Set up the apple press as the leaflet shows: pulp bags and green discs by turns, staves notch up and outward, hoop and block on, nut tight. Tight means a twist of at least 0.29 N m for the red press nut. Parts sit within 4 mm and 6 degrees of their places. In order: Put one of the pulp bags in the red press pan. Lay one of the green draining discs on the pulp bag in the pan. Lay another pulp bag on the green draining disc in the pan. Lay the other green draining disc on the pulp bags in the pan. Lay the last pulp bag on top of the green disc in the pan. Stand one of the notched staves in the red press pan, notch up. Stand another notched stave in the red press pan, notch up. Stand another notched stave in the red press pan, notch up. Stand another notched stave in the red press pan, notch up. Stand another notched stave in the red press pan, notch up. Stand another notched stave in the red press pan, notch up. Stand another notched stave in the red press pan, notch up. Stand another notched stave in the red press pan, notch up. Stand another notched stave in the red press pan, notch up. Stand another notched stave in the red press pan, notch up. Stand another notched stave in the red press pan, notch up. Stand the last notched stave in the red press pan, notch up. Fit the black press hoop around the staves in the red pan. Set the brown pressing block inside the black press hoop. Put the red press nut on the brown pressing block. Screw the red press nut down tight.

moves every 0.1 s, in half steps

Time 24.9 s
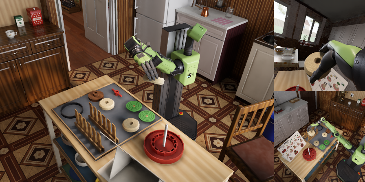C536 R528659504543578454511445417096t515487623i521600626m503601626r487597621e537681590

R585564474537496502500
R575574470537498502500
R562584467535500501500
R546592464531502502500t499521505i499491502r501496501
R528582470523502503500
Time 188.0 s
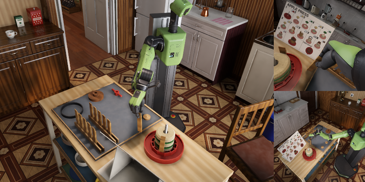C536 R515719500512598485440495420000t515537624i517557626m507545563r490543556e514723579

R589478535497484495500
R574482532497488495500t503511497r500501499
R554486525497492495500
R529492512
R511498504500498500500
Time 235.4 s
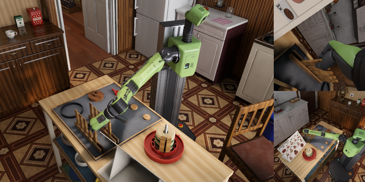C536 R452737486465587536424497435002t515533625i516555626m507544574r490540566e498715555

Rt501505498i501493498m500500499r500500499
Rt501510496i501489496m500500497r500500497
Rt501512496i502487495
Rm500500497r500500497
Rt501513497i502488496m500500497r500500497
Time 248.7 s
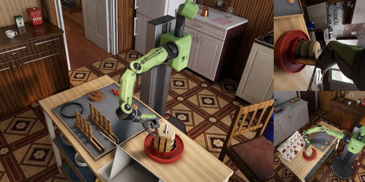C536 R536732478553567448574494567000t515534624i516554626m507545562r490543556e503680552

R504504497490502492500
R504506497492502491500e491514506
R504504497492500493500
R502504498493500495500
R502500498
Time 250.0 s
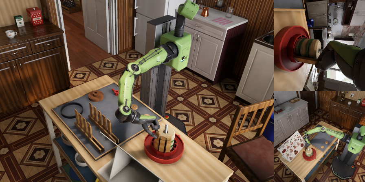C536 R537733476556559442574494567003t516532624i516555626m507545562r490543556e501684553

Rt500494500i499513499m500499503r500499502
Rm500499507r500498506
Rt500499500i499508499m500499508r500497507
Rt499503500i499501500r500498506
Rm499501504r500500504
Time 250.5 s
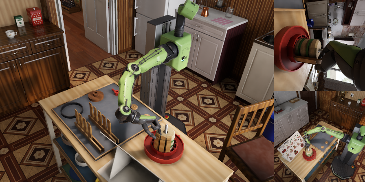C536 R537733476556559442574494567012t515527624i515566625m507543570r490540563e501684553

R500490500t500502500m499500502r500500503
R500474500502498500500i500499500m500500502
R500464500502496500500m500500502
R500462502500496500500m500500502
R500472500500496500500
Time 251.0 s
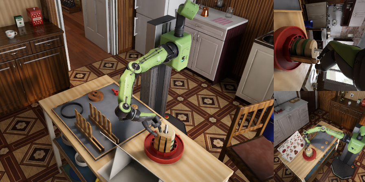C536 R537727476558559444573494568010t515529624i515565625m506543573r490540566e502681553

R500486500
hold
hold
R502478500
R502458500500498498500
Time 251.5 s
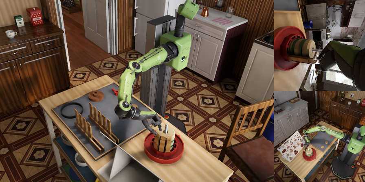C536 R537724476558559445572493569010t515529624i515565625m506543574r490540566e502680553

R500448500500496500500
R500456500
R500474500
hold
hold
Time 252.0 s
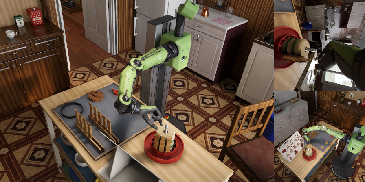C536 R537715476559560446571493570010t515529624i515565625m506543574r490540566e504676552

hold
B499500497
B498500487
B496500472
R496498501 B493500457
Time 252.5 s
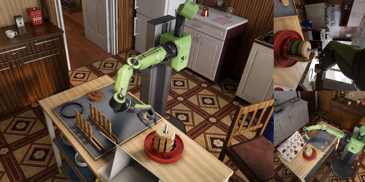C536 R526715479556560443574493567010t515529624i515565625m506543574r490540566e499676555

R494498501 B491500445
R495498503 B490501435
B489501428
B488501426
B488501425
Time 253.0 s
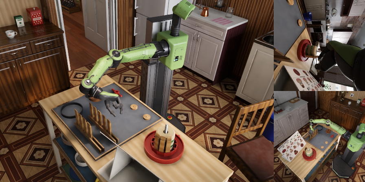C536 R479715501541559431588493546010t515529624i515565625m506543574r490540566e473676580

B488501427
B489501432
B490501441
B492500451
B495500464
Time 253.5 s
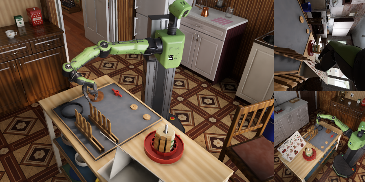C536 R443715529525559423596493526010t515529624i515565625m506543574r490540566e453676609

R504500497 B497500479
R505500495500500500500
R505500495
hold
hold
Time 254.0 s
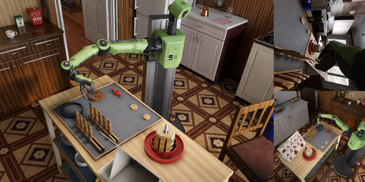C536 R440715532523559423597493524010t515529624i515565625m506543574r490540566e451676614

hold
R491498488496510499500t500497500i500502500
R482496473490520500500t500496500i500503500
R473494461487528499500t500497500
R466492456485532497500
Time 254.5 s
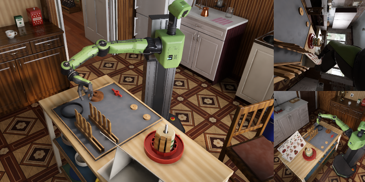C536 R435714526511554416599493509015t515526624i515567625m506544574r490540566e450678615

R462490457483536495500
R460488457483536495500
R459486460485536495500
R459484461484536493500
R458484464484536491500
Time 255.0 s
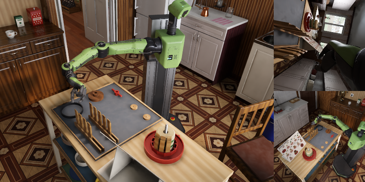C536 R424710515486541410597487479015t515526624i515568625m506544574r490540566e449682618

R456486466486536491500
R455486471486536491500
R457484472486534491500
R456484476485534489500
R457484480487534488500
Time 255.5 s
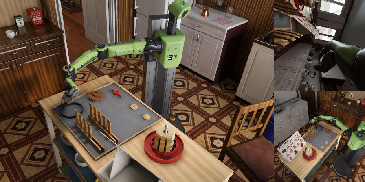C536 R411706508462533414584474453015t515526624i515568625m506544574r490540566e448687619

R457486482487534486500
R458486484487534486500
R459488488487534484500
R459488490488534484500
R462490494488534484500
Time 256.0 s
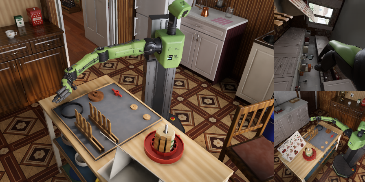C536 R400702505441532426562458433015t515526624i515568625m506544574r490540566e449692619

R462492496488534484500
R465494499488532482500
R465494501490532480500
R468498505490532480500
R471500506490532482500
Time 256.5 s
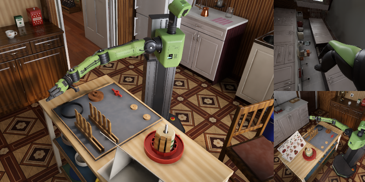C536 R391701506429536440535444425015t515526624i515568625m506544574r490540566e450696618

R473510506490532480500
R475508505490532480500
R479518506493530477500
R485520505493530477500
R491524504495528475500
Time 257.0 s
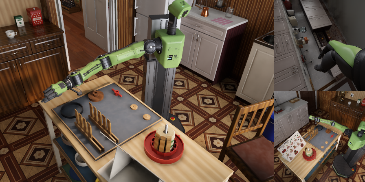C536 R385705509423547458501435424015t515526624i515568625m506544574r490540566e452704614

R498528500497528474500
R506530499499526474500
R516530497500524471500
R523530495500524469500
R533530491501522467500
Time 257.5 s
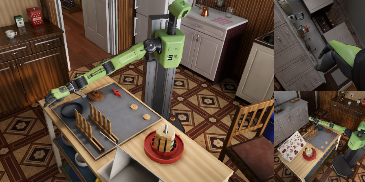C536 R388715508431568476464439430015t515526624i515568625m506544574r490540566e458710605

R544528487503520467500
R556524482505516466500
R565518480505514466500
R575514478507512464500
R585506476509508463500
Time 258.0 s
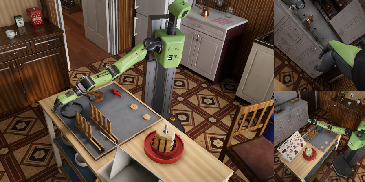C536 R405722504454588488438458434015t515526624i515568625m506544574r490540566e467712593

R593498475511506463500
R599488475511502465500
R602482479511500465500
R604480480512498467500
R601486483512498469500
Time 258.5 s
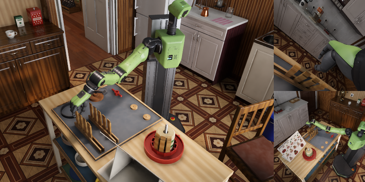C536 R430719499480598497429483432015t515526624i515568625m506544574r490540566e479707581

R581510487510500478500
R555534491507504484500
R529538494504504491500
R514528497503504495500
R506514499
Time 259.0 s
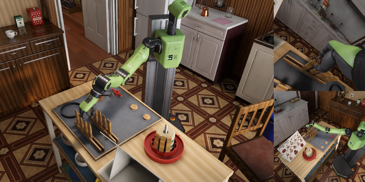C536 R443725497493600503426496433015t515526624i515568625m506544574r490540566e484708577

hold
hold
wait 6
R503514495
R504530491498502500500
R505540493500502500500
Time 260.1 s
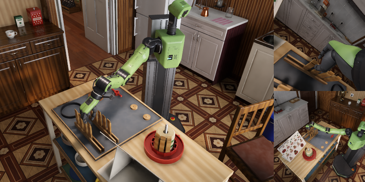C536 R444727496493600503426497433015t515526624i515568625m506544574r490540566e485709577

R502538498500502500500
R500536500500502500500
R500530500500502500500
R502520500
hold
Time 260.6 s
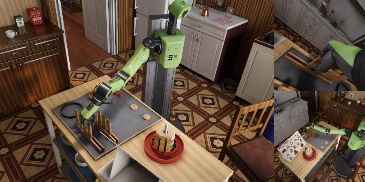C536 R444736495493600503424497435015t515526624i515568625m506544574r490540566e485713578

hold
Rt500505500i500496500
Ri500495500
Rt500505500i500495500
Rt500504500i500495500
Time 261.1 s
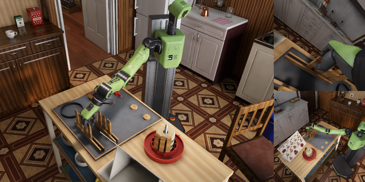C536 R444737495493600503424497435009t515530624i515564626m506543574r490540566e485713578

Rt500504500i501495500
Rt500504500i501494500
Rt500504500i501494500
Rt499504500i500494500
Rt500502499i500497499
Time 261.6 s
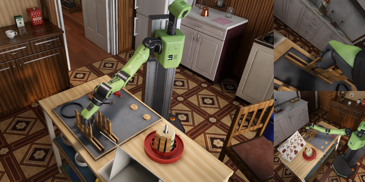C536 R444737495493600503424497435001t515535625i516557626m506543574r490540566e485713578

Rt501506498i501494497m500500499r500500499
Rt502511496i502490495m500500497r500500497
Rt501512496i502489496
Rm500500497r500500497
Rm500500497r500500497
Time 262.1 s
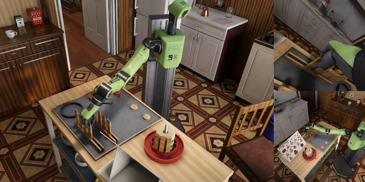C536 R444737495493600503424497435000t515536624i516556625m506544571r490540563e485713578

Rm500500497
Rm500500497r500500497
hold
R500496502m500500497r500501497
R500486500
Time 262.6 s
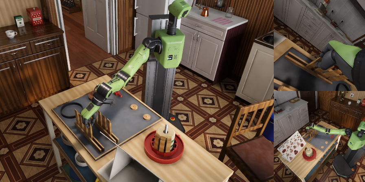C536 R444736495493600503424497435000t515536624i516556625m506544566r490541558e485713578

R500474500500498500500
R500462502500498500500m500500497r500501499
R500456502498498500500
R500464500498498500500
R500476500500498500500t502510497m500501499r500501499
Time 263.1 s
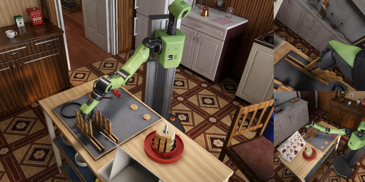C536 R444728495493600501426496433000t515536624i516556625m506544563r490542557e485709577

R500490500
R500496500
R500498500500500500500
hold
hold
hold
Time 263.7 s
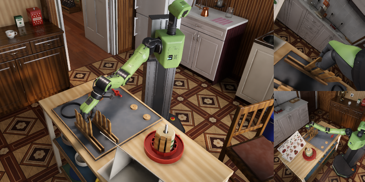C536 R444727495493600502426496433000t515536624i516556625m506545563r490543556e485708577

R502470500500496500500
R504436497500490498500
R504406499498486498500
R505394505498482498500
R502388510498480500500
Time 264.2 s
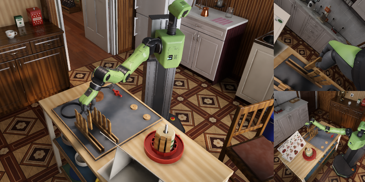C536 R445710495494600500433496426000t515536624i516556625m506545563r490543556e485698574

R495394515496482501500
R468424523
R441462529496500503500
R422512527499512504500
R415550524499520506500
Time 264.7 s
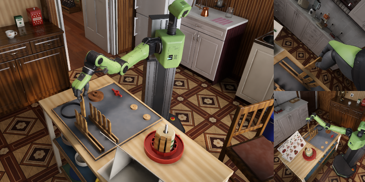C536 R435695501492600497437493423000t515536624i516556625m506545563r490543556e481688576

R415568524500524508500
R416568528500524510500
R417564534498524511500
R416562540498524511500
R415556544499524513500
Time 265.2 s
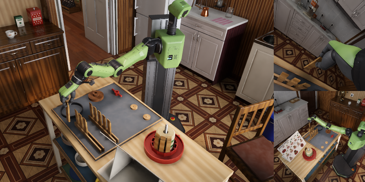C536 R412712509484599499422487438000t515536624i516556625m506545563r490543556e473696583

R414550547497522515500
R413544551497520515500
R414538557497520515500
R415530561495520517500
R415524563496518519500
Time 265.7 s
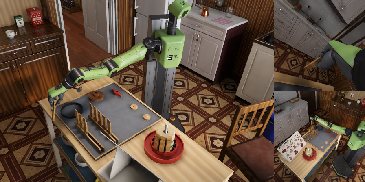C536 R388723523471596501415475455000t515536624i516556625m506545563r490543556e464701593

R413516565496516521500
R414506569496514521500
R415496571494514522500
R419488570495512524500
R422476569495510526500
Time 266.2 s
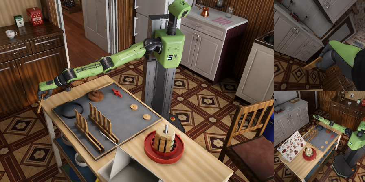C536 R367725539456590501416459466000t515536624i516556625m506545563r490543556e457701604

R422466569495508526500
R426454566493504526500
R431444563494502528500
R438432558496500529500
R447422552496496529500e483462534
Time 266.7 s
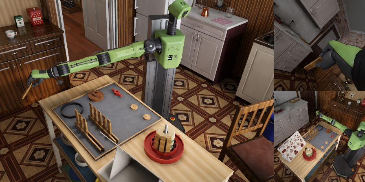C536 R346711557434575499428436472000t515536624i516556625m506545563r490543556e451696614

R456410542496492527500
R464400532496490527500
R476398521497486527500
R485394507499484525500
R497400495500482520500
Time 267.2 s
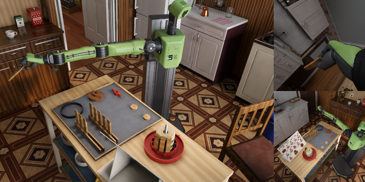C536 R337688564419558490447421469000t515536624i516556625m506545563r490543556e448684620

R505408487500480518500
R514410477502478518500
R523406465503478516500
R533406452505476513500
R545414442508472511500
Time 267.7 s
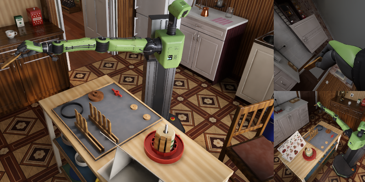C536 R340661556414545474469415458000t515536624i516556625m506545563r490543556e450671618

R554424436510472508500
R558436433509472506500
R563446428511474504500
R568456425513474501500
R574468423515472501500
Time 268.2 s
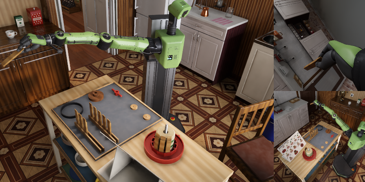C536 R356645537421544458485419444000t515536624i516556625m506545563r490543556e456662609

R578478422516472499500
R579486430518472496500
R581490436520470496500
R579496449520468498500
R578498461522466497500
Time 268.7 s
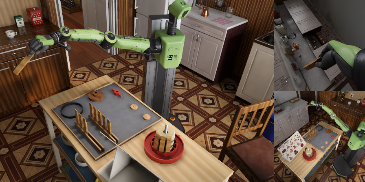C536 R377642519435553447500429429000t515536624i516556625m506545563r490543556e462657603

R576500472522468497500
R577500478522468497500
R578504482522468497500
R579504488522468497500
R580506493524468497500
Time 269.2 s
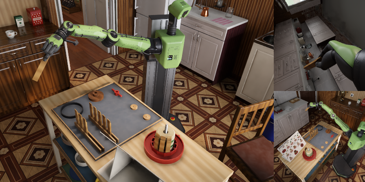C536 R398643513452566442521445419000t515536624i516556625m506545563r490543556e466653600

R581504497524468497500
R578506502524468497500
R579506506524468499500
R576506513524468499500
R577504517524470499500
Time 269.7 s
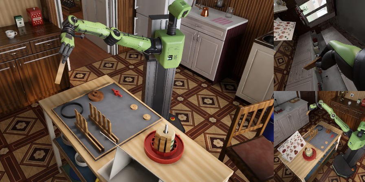C536 R417645513467577446541460418000t515536624i516556625m506545563r490543556e470649598

R576504521524470497500
R575504525526470499500
R572504530526470499500
R570502534526470499500
R567502537526470499500
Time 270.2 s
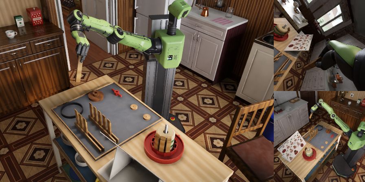C536 R436647520481588457562478425000t515536624i516556625m506545563r490543556e475645596

R563504540526470499500
R552518536526470499500
R536544525524470499500
R515572511520470500500
R493596497515474501500
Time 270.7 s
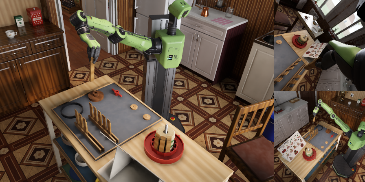C536 R450655529490596475582493443000t515536624i516556625m506545563r490543556e476645595

R481608490510478500500
R480612490508482498500
R482600493504484499500
R487580497502486500500
R492552500502492500500
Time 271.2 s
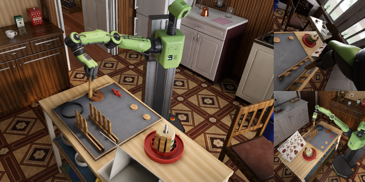C536 R445682527495598480590496457000t515536624i516556625m506545563r490543556e469654595

R498522500
hold
hold
hold
hold
R500500500
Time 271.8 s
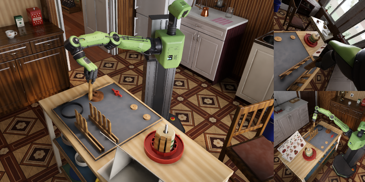C536 R445684527495598480591496458000t515536624i516556625m506545563r490543556e469655595

R500500502
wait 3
B500500503
B500500513
B499500529
R504500497 B499500545
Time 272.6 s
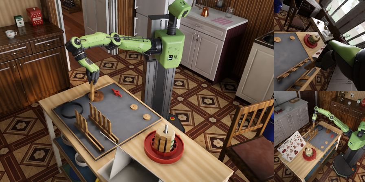C536 R450685523496598480592496462000t515536624i516556625m506545563r490543556e472655592

R505500497 B499500557
R505498497 B498500566
R506498499500498500500 B498500572
B498500575
B498500576
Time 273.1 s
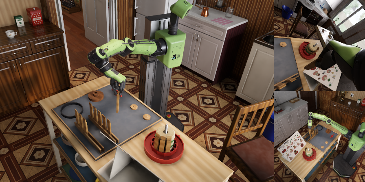C536 R484685503500598480598496483000t515536624i516556625m506545563r490543556e493654573

B498500573
B499500565
B499500555
R498500500 B499500543
R496500501 B499500530
